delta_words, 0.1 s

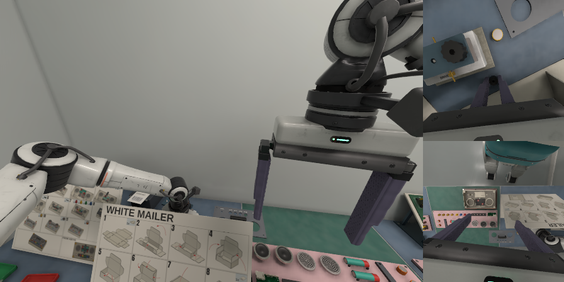R 149 211 172, 0 100 0, -95 0 30, 128. L -108 576 372, 0 100 0, 87 0 -49, 25. Base. Camera 1390, 0 38 93, 100 0 0

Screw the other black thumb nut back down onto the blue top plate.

R right 0 L up 10 near 1 tipaway 0 close 25 B500500500
